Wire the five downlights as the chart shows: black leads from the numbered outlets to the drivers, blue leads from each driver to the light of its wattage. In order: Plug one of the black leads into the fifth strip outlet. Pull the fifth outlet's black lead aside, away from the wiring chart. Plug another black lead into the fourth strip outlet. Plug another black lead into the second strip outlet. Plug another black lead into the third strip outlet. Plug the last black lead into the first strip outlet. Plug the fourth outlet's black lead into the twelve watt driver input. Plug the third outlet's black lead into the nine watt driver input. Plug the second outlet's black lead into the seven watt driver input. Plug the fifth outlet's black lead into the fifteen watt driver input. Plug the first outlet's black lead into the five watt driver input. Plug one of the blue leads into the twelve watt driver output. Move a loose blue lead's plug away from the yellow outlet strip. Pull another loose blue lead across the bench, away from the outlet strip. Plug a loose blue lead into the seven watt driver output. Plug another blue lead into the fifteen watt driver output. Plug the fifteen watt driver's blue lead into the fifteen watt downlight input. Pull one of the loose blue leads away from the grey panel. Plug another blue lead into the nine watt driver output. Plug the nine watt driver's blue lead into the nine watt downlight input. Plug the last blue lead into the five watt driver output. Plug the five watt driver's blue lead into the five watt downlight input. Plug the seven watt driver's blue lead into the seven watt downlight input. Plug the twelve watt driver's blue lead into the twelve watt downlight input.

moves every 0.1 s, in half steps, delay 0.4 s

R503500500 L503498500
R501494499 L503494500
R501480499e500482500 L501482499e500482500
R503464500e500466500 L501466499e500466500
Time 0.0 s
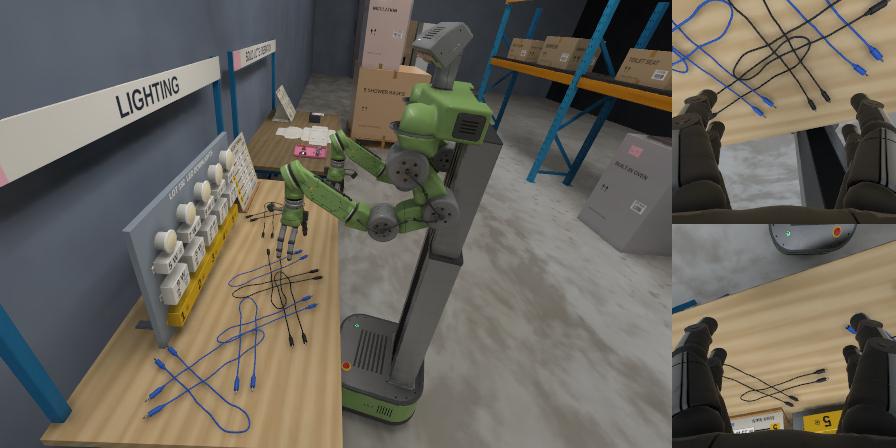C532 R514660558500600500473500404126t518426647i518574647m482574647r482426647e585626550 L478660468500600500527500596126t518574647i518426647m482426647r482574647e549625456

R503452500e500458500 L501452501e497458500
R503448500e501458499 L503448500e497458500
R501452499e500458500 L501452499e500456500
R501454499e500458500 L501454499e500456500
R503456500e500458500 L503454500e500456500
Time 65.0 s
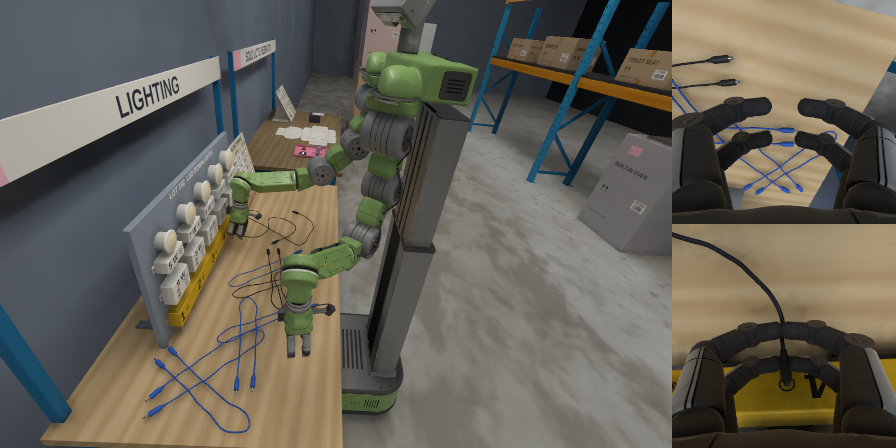C532 R415699525487599501495500400000t518493631i518505631m482511629r482489629e497624542 L491678380500600501517501401022t518519630i518481631m482481631r482519631e532633442

R479488503
R476486503
R477488502m500478485
hold
R480488502
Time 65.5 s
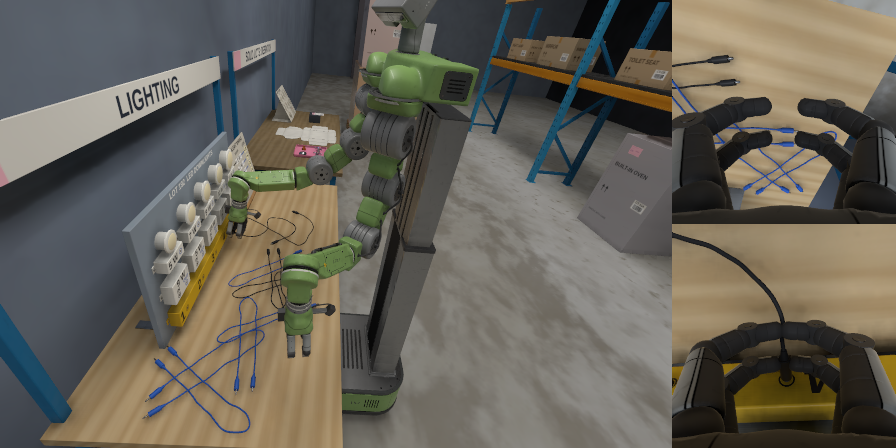C532 R413698525487599501495500400000t518493631i518505631m482511630r482490629e496623542 L491678380500600501517501401022t518519630i518481631m482481631r482519631e532633442

R483490502
R487492504
R491494502
R496496501
R497496503
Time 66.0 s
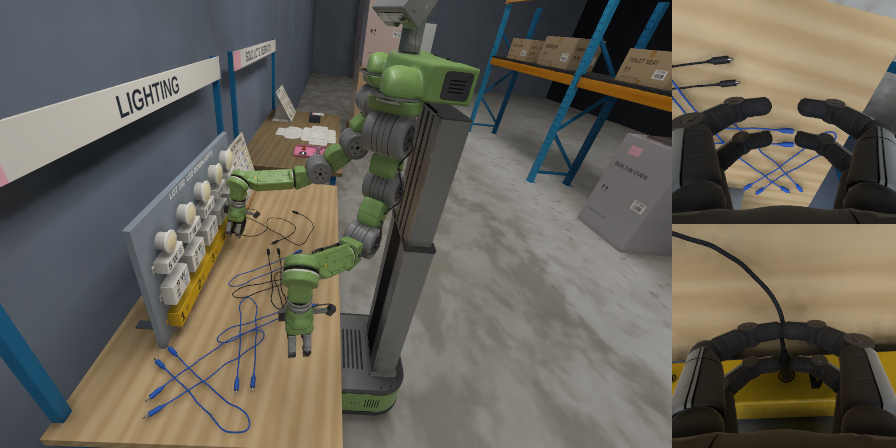C532 R413697525487599501495500400000t518493631i518505631m482512630r482490630e494622541 L491678380500600501517501401022t518519630i518481631m482481631r482519631e532633442

R497496503
hold
hold
R499498501m500479486r500521486 L503500519500486500500
R501500501t500508493i500487490m500485491r500514492 L504502537500470500500
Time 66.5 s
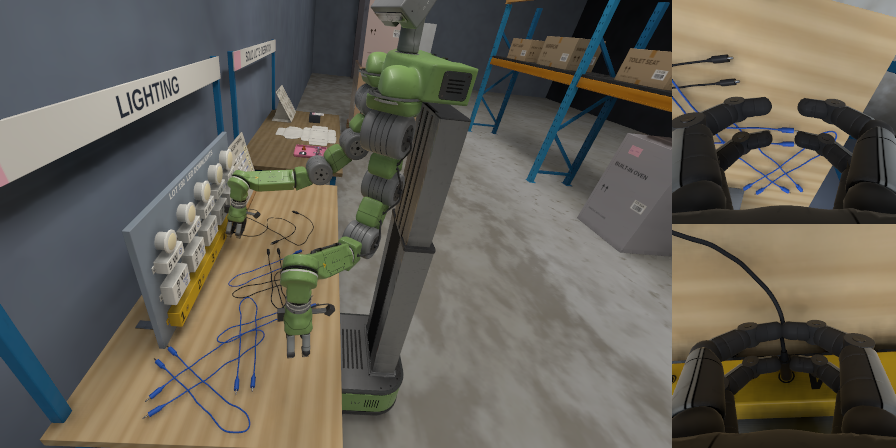C532 R413698525486599500495500400000t518493631i518505631m482512630r482490630e496623542 L491678380500600501517501401022t518519630i518481631m482481631r482519631e532633442

Rt500497498i500503497m500498498r500501498 L498504551497454500500
Rt500489501i500513500m500507501r500492501 L487508557497442500500
Rt500488501i500515501m500508501r500491501 L474508551499436499500
Rt500489501i500513502m500508501r500491501 L461508544499434499500
Rt500496500i500506501m500504501r500496501 L454510545499434499500
Rt500500499i500501500m500501500r500499500 L452510549500434500500
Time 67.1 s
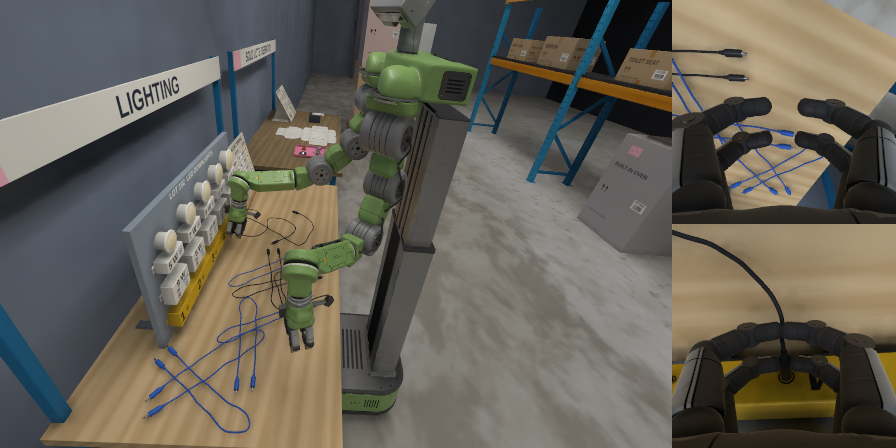C532 R413698525486599501495500400000t518492630i518505630m482512630r482489630e496623542 L490678387500600500537500407022t518519630i518481631m482481631r482519631e535633447

R504492502 L452508557500434500500
R510484502t500501500 L455508566500434500500
R531482501 L456508576500434500500
R555484501 L459508583500434500500
R579482504500502497500 L465506589501434499500e496498504
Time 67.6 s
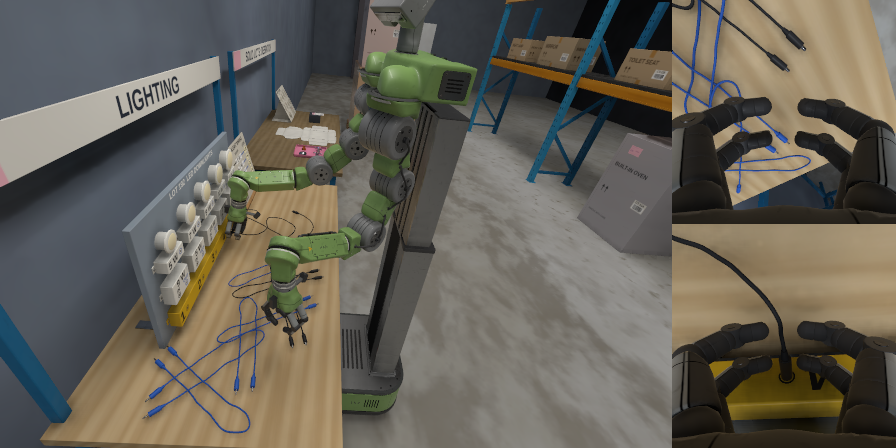C532 R413698525486599501495500400024t518480631i518520631m482520631r482480631e496623542 L480681400503600498584497446022t518519630i518481631m482481631r482519631e536631450

R597476509m500499500 L467506595501434499500
R601476524500502497500 L472508596501434499500
R594480544 L477510599503434500500
R580482567499502496500 L480508602503434500500
R568486584500504494500 L487508604503434500500
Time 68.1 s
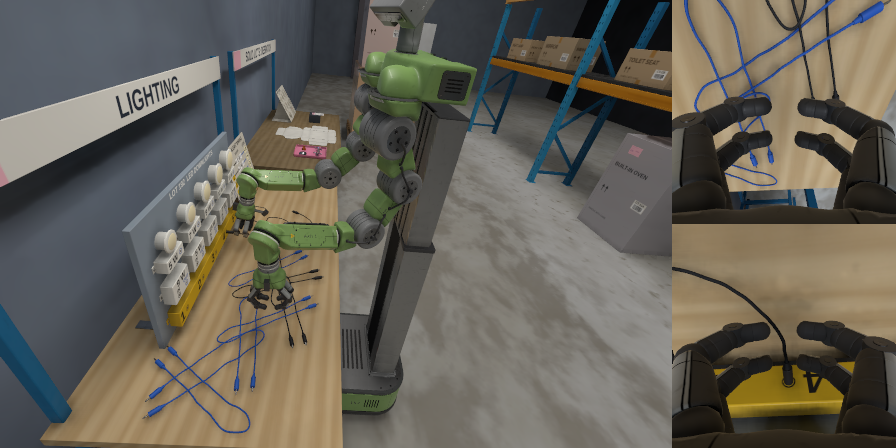C532 R424693525486599501494500400022t518481631i518519631m482520631r482480631e508627543 L467684421505600500600495506022t518519630i518481631m482481631r482519631e535629451

R557488592500504494500 L501508602503434500500
R551488594500504494500 L521510600504434499500
R547488598500504494500 L550508590506436500500
R542488600502504496500 L576508577504440502500
R536488602502504496500 L594508561504444502500
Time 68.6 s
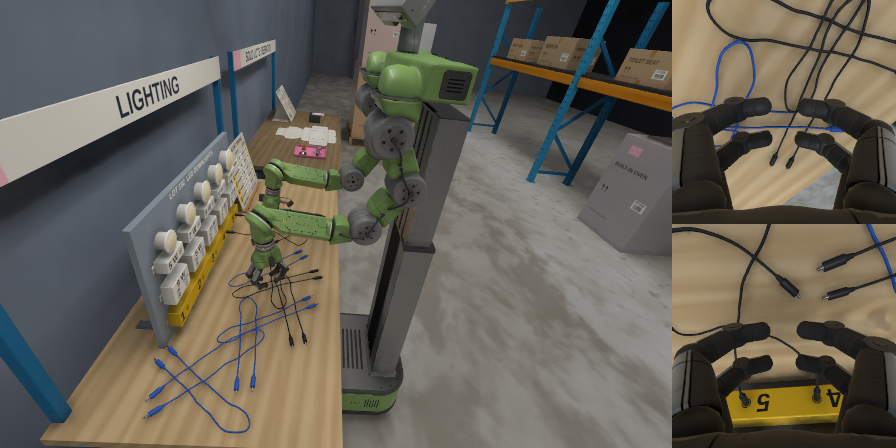C532 R447688539488599500492499400022t518481631i518519631m482519631r482480631e531631550 L461686448506600503577494563022t518519630i518481631m482481631r482519631e534627452

R535488604503504494500 L604510549504444499500e591488469
R536488602503504494500 L604518537504442499500
R542490600 L595528530504440499500
R552488596502502496500e501482501 L565540524506444500500e549502458
R558488590500504494500e501480501 L535550517503452500500
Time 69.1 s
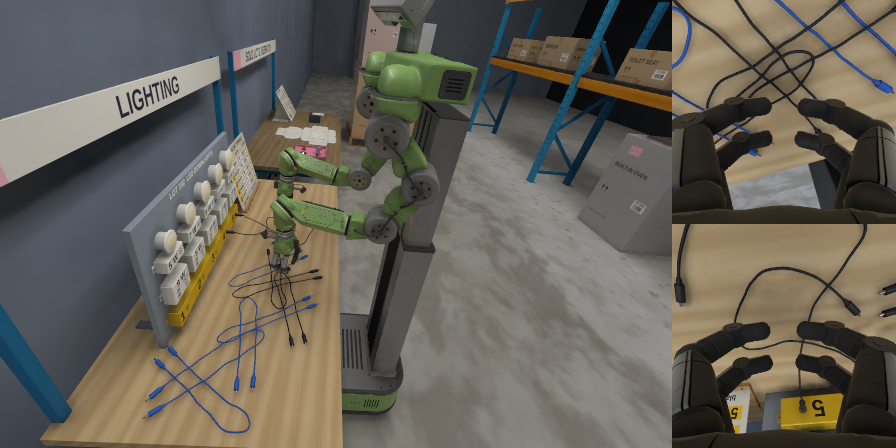C532 R459685566492600499488498401022t518481631i518519631m482519631r482480631e539630552 L476689471502600507529492595022t518519630i518481631m482481631r482519631e550623450

R564490585500504494500e501488501 L514544509503468500500
R568490584502504496500e500490503 L504534502503482500500e503504497
R570490585503504494500 L500518500
R564488588 L500506500500498500500
R553488582500502494500
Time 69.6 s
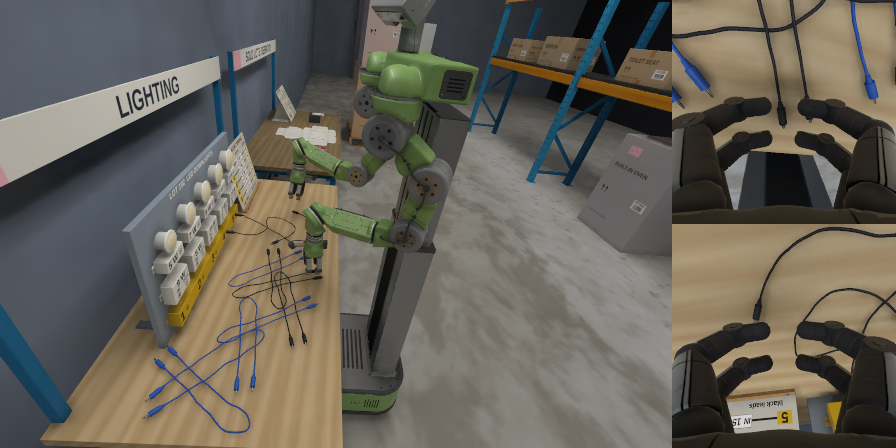C532 R472681593495600499485499401022t518481631i518519631m482519631r482480631e539626552 L496698480497599510477490597022t518519630i518481631m482481631r482519631e566622440

R542490570500504494500 L501498499
R529494552
R518496535
R509496516
hold
